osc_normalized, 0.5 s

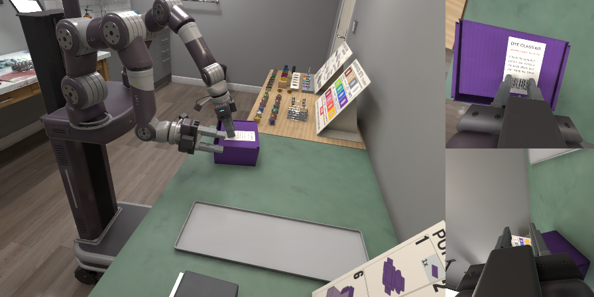R 501 -227 155, 99 9 -13, -13 -2 -99, 40. L 510 -20 91, 34 3 -94, 9 -100 0, 36. Base. Camera 606 -964 574, -11 85 -51, 99 16 5

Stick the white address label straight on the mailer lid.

[0.002, -0.001, -0.002, 0.000, 0.000, 0.000, 0.16, -0.017, 0.133, 0.329, 0.000, 0.000, 0.000, 0.24, 0.000, 0.000, 0.000]
